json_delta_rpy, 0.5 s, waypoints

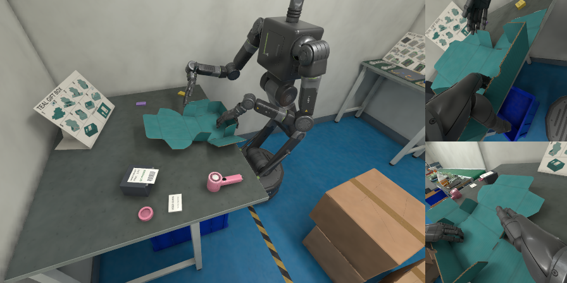R 442 -149 910, -42 62 -66, 89 44 -15, 30, tips 55 104 74, 27 143 97, 5 153 102, -18 145 98, -37 116 93. L 316 57 818, -1 1 -100, -85 53 1, 96, tips 16 8 123, 21 -104 125, 4 -106 125, -13 -107 122, -28 -104 102. Base. Camera 735 919 1569, -25 -69 -68, -94 33 2

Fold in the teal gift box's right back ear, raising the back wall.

{"right": {"position": {"x": 18.6, "y": 9.7, "z": -15.4}, "rotation": {"roll": 0.0, "pitch": 0.1, "yaw": 1.6}, "thumb": {"thumb_x": 0.4, "thumb_y": -0.2, "thumb_z": 0.0}, "index": {"index_x": -0.1, "index_y": 0.0, "index_z": 0.0}, "middle": {"middle_x": 0.5, "middle_y": -0.3, "middle_z": 0.3}, "ring": {"ring_x": 0.0, "ring_y": 0.1, "ring_z": -0.1}, "little": {"little_x": 0.3, "little_y": -0.1, "little_z": 0.4}}, "left": {"position": {"x": 14.6, "y": 6.0, "z": -5.3}, "rotation": {"roll": 0.9, "pitch": 1.6, "yaw": 4.4}, "grip": 0.96, "thumb": {"thumb_x": -0.5, "thumb_y": -0.6, "thumb_z": -0.1}, "index": {"index_x": 0.1, "index_y": -1.7, "index_z": -0.6}, "middle": {"middle_x": -0.8, "middle_y": 9.5, "middle_z": 1.9}, "ring": {"ring_x": 0.3, "ring_y": -0.2, "ring_z": -0.3}, "little": {"little_x": 0.1, "little_y": -0.2, "little_z": 0.0}}}
